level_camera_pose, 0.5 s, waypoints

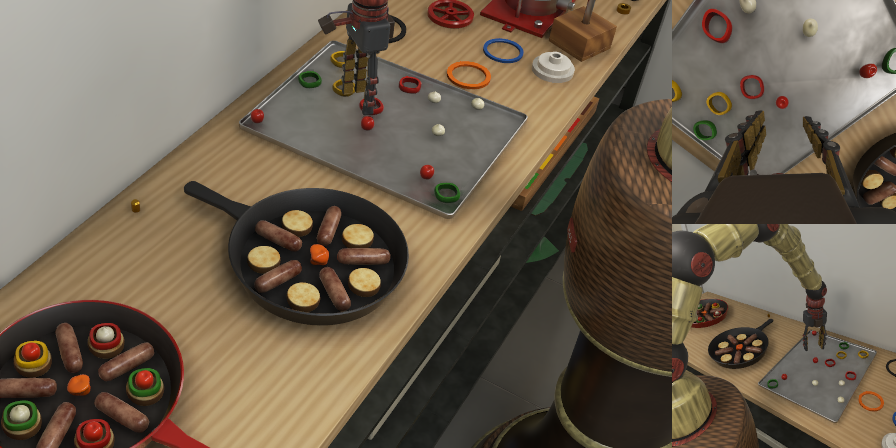R 130 1133 1573, 1 100 -2, 35 -2 -94, 62. Base. Camera 1226, 5 68 73, 100 -7 0
R532783643501600498535498406062 B500500500

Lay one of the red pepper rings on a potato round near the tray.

R539788662500600499534499406062
